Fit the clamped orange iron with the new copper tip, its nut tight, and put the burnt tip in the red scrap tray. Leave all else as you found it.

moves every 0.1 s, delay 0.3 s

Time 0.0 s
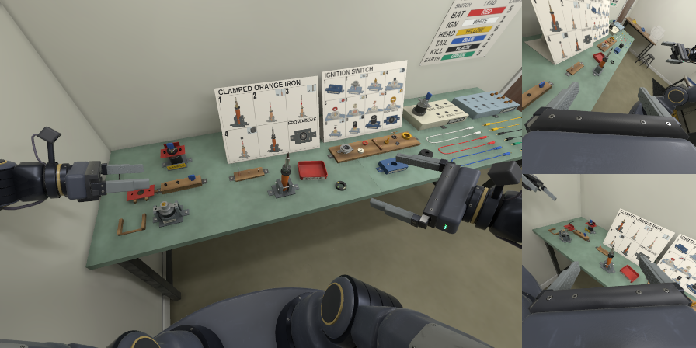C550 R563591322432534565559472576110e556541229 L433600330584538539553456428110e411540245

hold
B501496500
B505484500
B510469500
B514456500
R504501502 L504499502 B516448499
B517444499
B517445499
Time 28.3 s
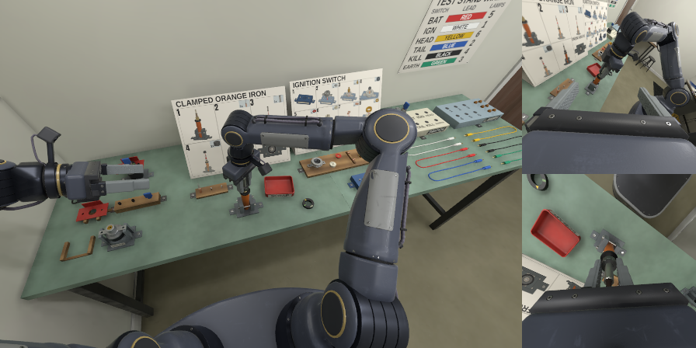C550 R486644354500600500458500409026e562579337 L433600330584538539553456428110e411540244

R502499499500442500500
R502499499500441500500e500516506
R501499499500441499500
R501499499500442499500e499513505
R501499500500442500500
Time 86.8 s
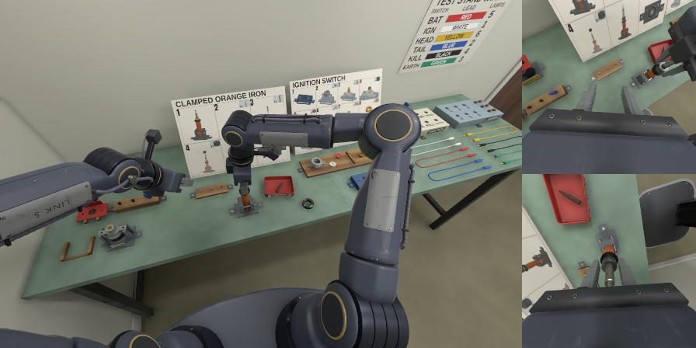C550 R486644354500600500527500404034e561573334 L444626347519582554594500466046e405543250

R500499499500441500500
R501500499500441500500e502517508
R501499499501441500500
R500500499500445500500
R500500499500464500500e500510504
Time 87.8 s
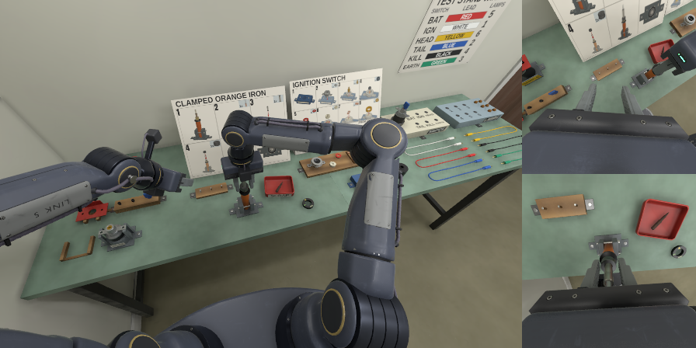C550 R486644354500600500596500528034e563585340 L444625347519582554594500466046e405543250

hold
hold
hold
R501499499500524500500
R501499499500547500500e499489496
R501499499500558500500
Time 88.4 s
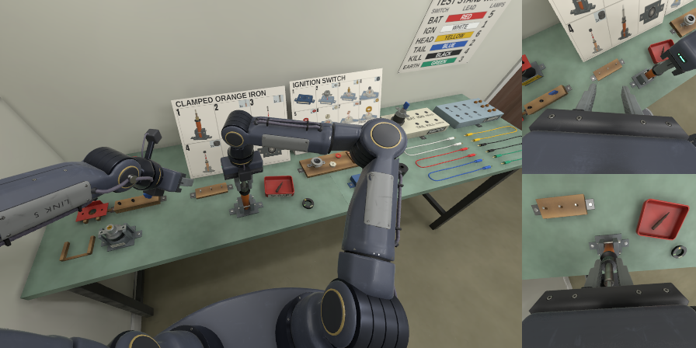C550 R486644354500600500596500527025e563585340 L444625347519582554594500466046e405543250

R501499499500559500500e498487494
R501499499500559500500
R501499499500559500500e497486493
R501499499500558500500
R501499499500559500500e495486493
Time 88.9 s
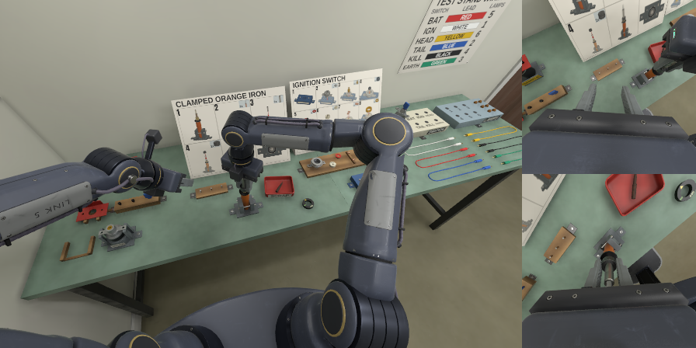C550 R486644354500600500579500438025e562578337 L444626347519582554594500466046e405543250

R501499499500559499500
R501499499500559499500
R501499499500559500500e494487493
R501499499500558500500
R501499499500559500500
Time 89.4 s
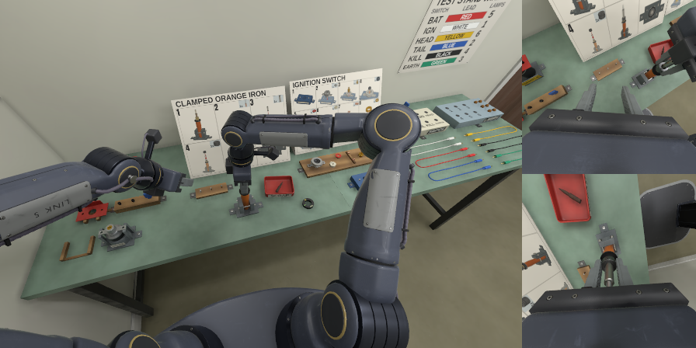C550 R486644354500600500486500401025e559570332 L444626347519582554594500466046e405543250

R501499499500558500500e493488492
R501499499500560500500
R501499499500559500500
R501499499500559500500e491488491
R501499499500560500500
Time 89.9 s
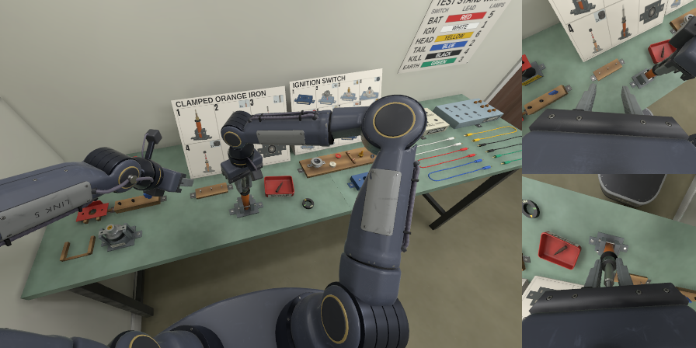C550 R486644354500600500408500461025e556563328 L444626347519582554594500466046e405543250

R501499499500559500500
R501499499500558500500e491490492
R501499499500559500500
R501499499500559500500
R501499499500558500500e491492492
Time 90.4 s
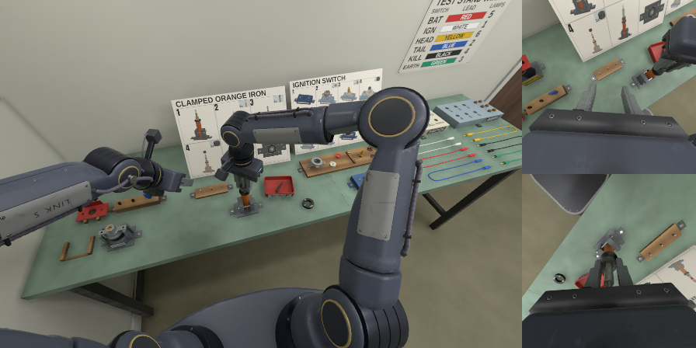C550 R486645354500600500420500560025e552557323 L444626347519582554594500466046e405543250

R501499499500555500510
R501499499500536500509
hold
hold
R501500500500496500500
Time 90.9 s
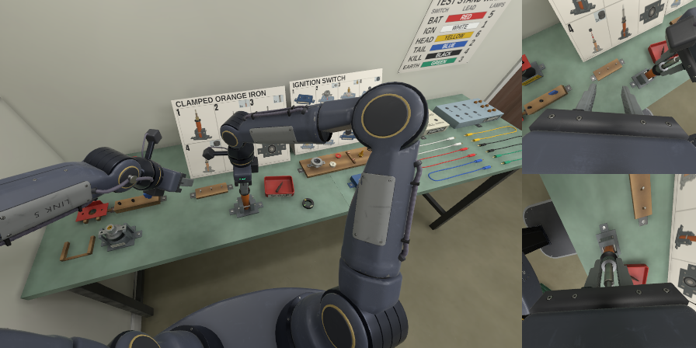C550 R486645354500600500501500600026e548553319 L444626347519582554594500466046e405543250

R501500500500477500500
R500500499500455500500
R500499499500443500500e510511511
R500499499500442500500
R501499499500441500500
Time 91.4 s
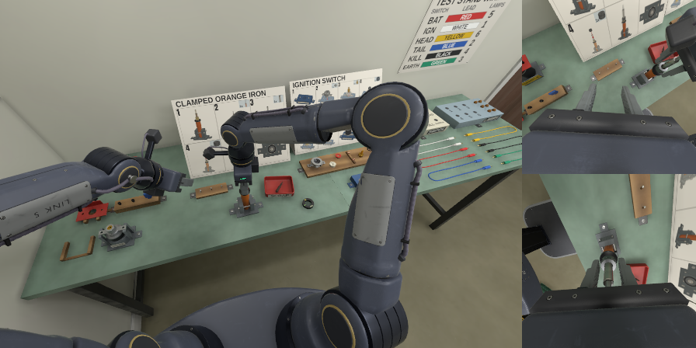C550 R486645354500600500471500596034e549554320 L444626347519582554594500466046e405543250

R501500499500440500500e509512511
R501500499500441500500
R500500499500441500500
R500499499500441500500e508514511
R500499499500441500500
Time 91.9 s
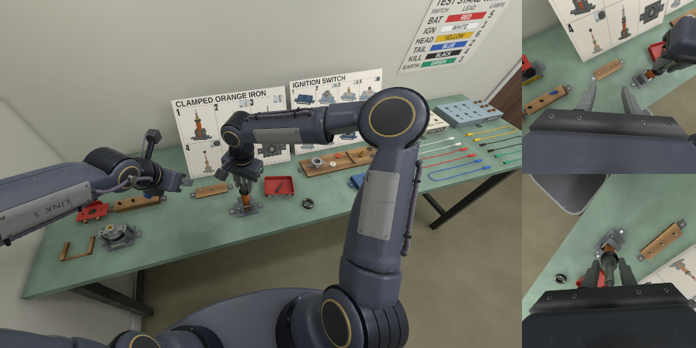C550 R486645354500600500403500524034e554559325 L444626347519582554594500466046e405543250

R501500500500442500500
R501499499500442500500e506515510
R500499499500441500500
R501499499500442500500
R500500499500442500500e505516510
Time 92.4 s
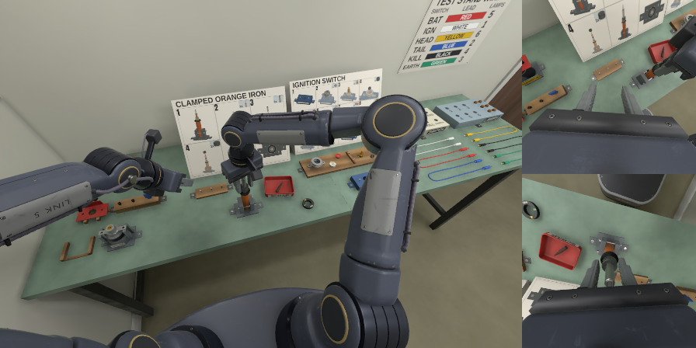C550 R486645354500600500431500428034e558566330 L444626347519582554594500466046e405543250

R500500499500441500500
R500500499500441500500
R501499499501442500500e504515508
R501499499501442500500
R501500499500441500500e503518509
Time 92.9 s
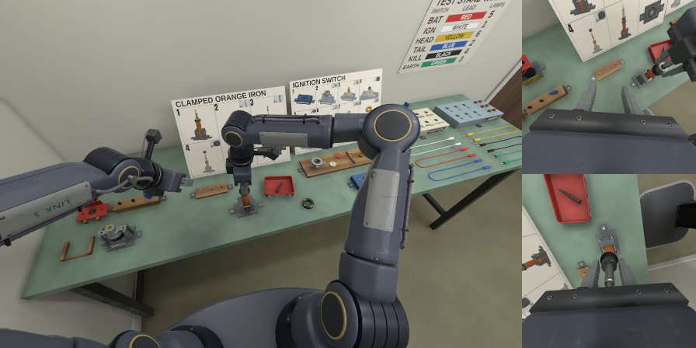C550 R486645354500600499528499404034e560573334 L444626347519582554594500466046e405543250

R500500499500441500500
R500500499500441500500
R500499499500442500500e501515507
R500499499500441500500
R501500500500441500500e501517507
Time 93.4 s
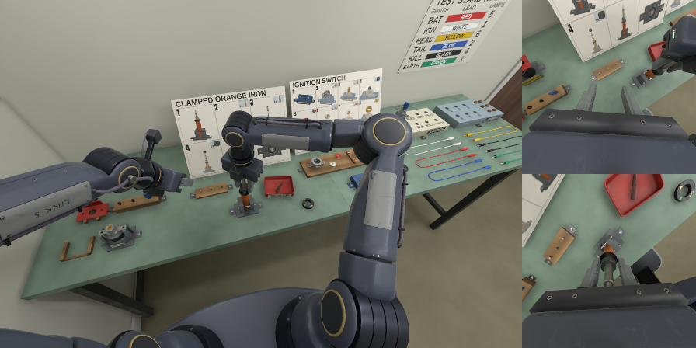C550 R486645354500600500597500475034e562581338 L444626347519582554594500466046e405543250

R501499499500446500500
R500499499500464500500
R500499499500486500500
hold
R500500499500500500466
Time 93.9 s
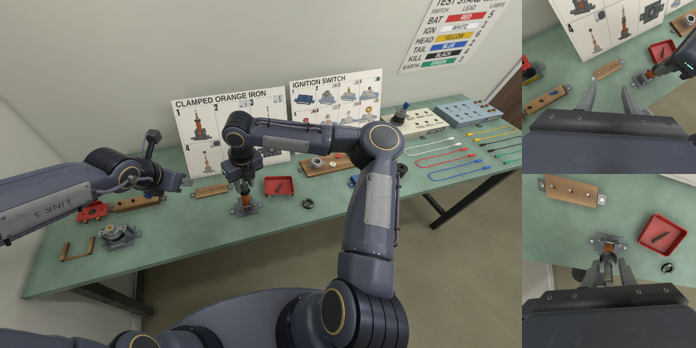C550 R486645354500600500578500562034e563588341 L444626347519582554594500466046e405543250

hold
hold
R501499499
R501499499
hold
hold
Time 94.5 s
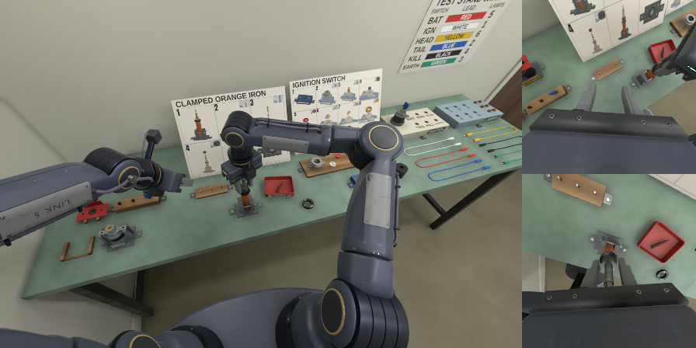C550 R486645354500600500577500564026e563588341 L444626347519582554594500466046e405543250

hold
R501499499500523500500e500497499
R501499499500546500500
R501499499500557500500e499488495
R501499499500557500500
R501499499500558500500e498487494
R501499499500557500500
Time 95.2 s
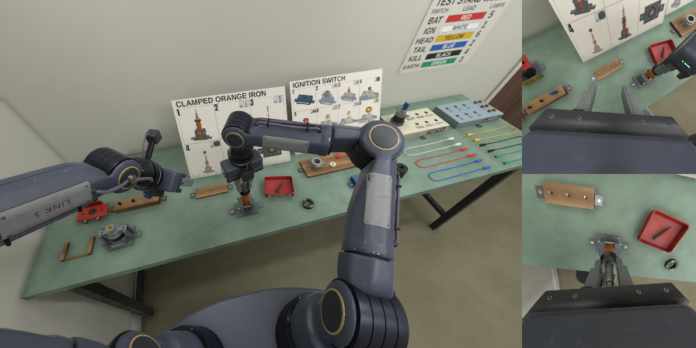C550 R486645354500600500596500528025e563585340 L444626347519582554594500466046e405543250

R501499499500557500500e497486494
R501499499500559500500
R501499499500558499500e496486494
R501499499500557499500
R501499499500558499500e495487493
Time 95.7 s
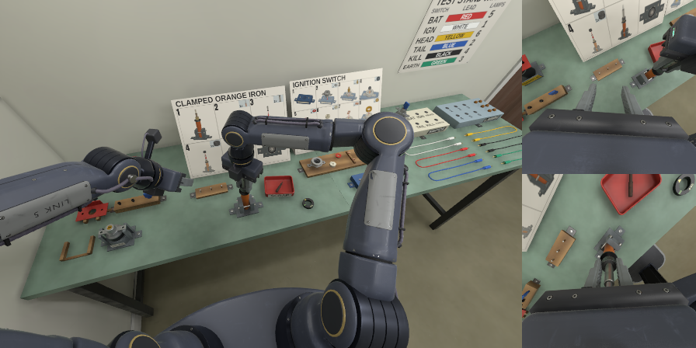C550 R486645354500600500574500433025e562577336 L444625347519582554594500466046e405543250

R501499499500558499500
R501499499500557500500e495487493
R501499499500557500500
R501499499500557500500
R501499499500557500500e493488492
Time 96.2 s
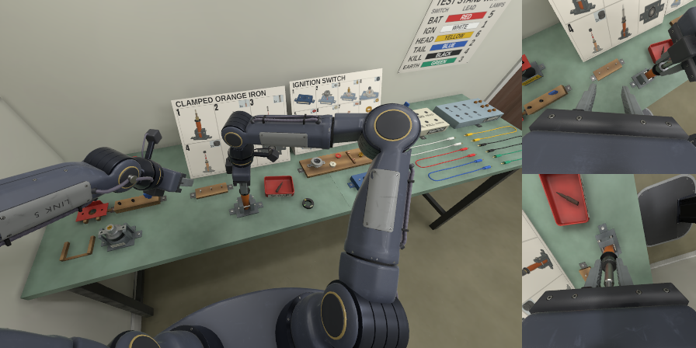C550 R486645354500600500481500402025e559570332 L444626347519582554594500466046e405543250

R501499499500557500500
R501499499500558500500
R501499499500557500500e492489492
R501499499500558500500
R501499499500558500500
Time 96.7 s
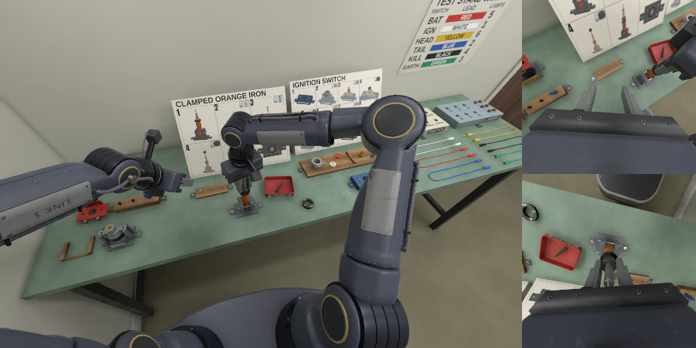C550 R486645354500600500407500464025e556563327 L444626347519582554594500466046e405543250

R501499499500558500500e491490492
R501499499500557500500
R501499500500557500500
R502499500500549500500
R501499499500543500500e494494494
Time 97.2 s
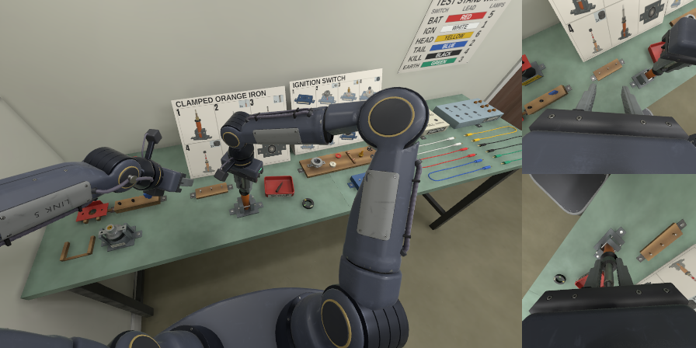C550 R486645354500600500421500561025e552557323 L444626347519582554594500466046e405543250

R501499499501540500500
R500499499500536500500
R500499499500523500500
R500499500500510500500
hold
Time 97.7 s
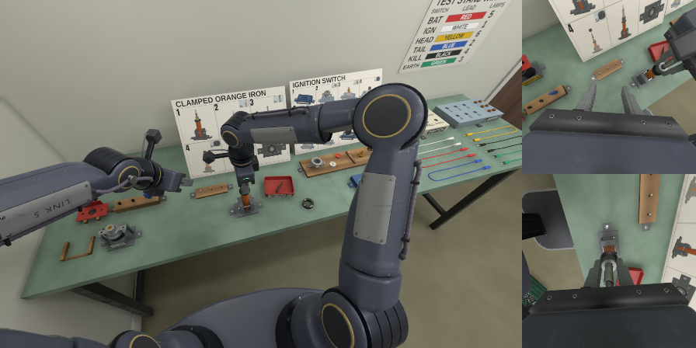C550 R486645354500600500488500599026e548553319 L444626347519582554594500466046e405543250

hold
R500499499500501500521
hold
hold
hold
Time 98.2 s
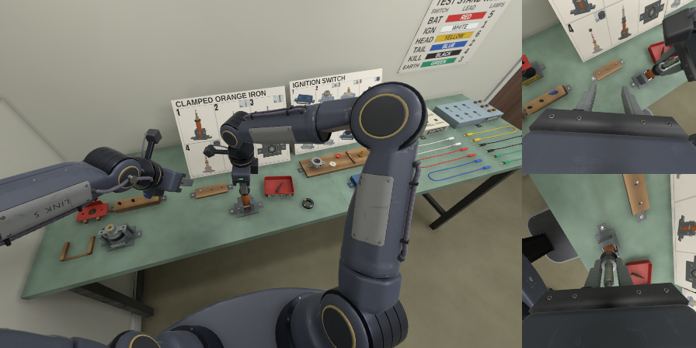C550 R486645354500600500502500600025e547553319 L444626347519582554594500466046e405543250

R501500499
hold
R501497499
R501484499
R500468499
R500454499e507490488
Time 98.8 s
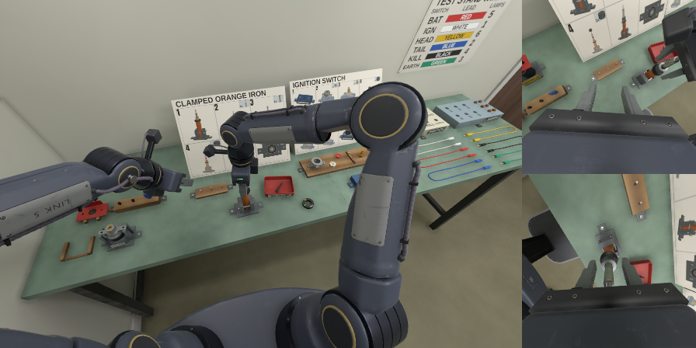C550 R486645354500600500502500600046e547553319 L444626347519582554594500466046e405543250

R501447500501499500500e508490486
R503446503507497501500e510487480
R506451505512494502500
R515459509516491503500
R526468515517490504500
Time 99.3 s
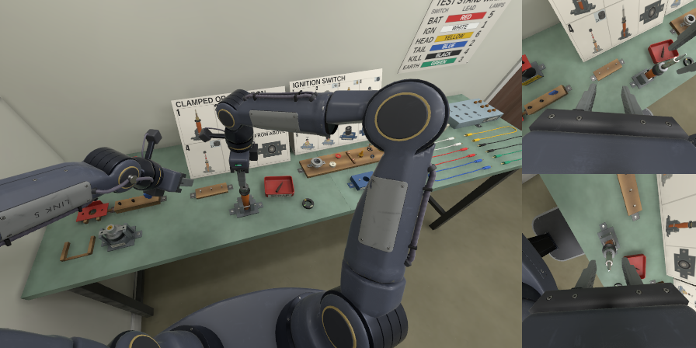C550 R486625355500600501501499600046e551547311 L444626347519582554594500466046e405543250

R535479520517490504500
R539485522517491503500
R537489520516492503500
R532491516514493503500
R520494510509495502500
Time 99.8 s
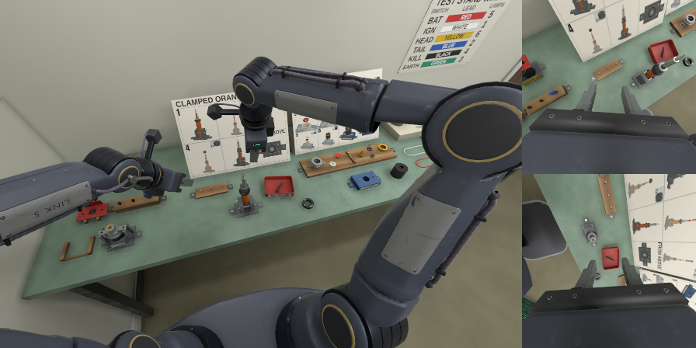C550 R497608362491595529487470595046e564541294 L444626347519582554594500466046e405543250

R508497503504498500500
hold
hold
hold
hold
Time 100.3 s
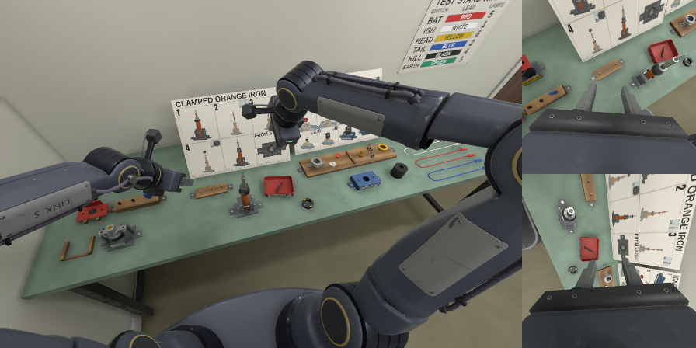C550 R508605368485589543480455587046e569539286 L443626347519582554594500466046e405543250

R500500499
hold
hold
hold
hold
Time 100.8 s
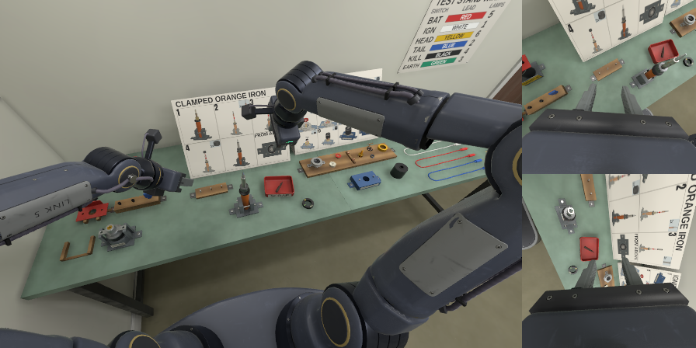C550 R508605368486589543480455587046e569539286 L443626347519582554594500466046e405543250

hold
hold
hold
hold
hold
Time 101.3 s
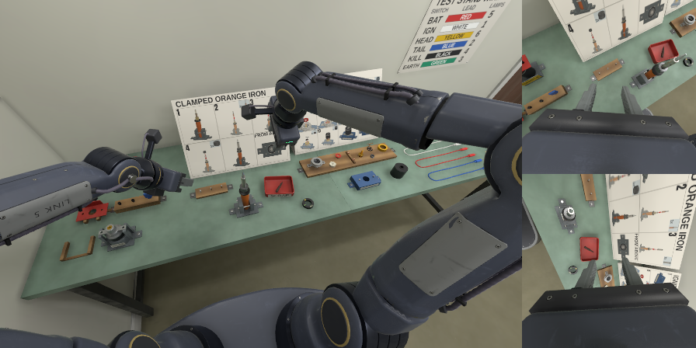C550 R508605368486589543480455587046e569539286 L443626347519582554594500466046e405543250

done
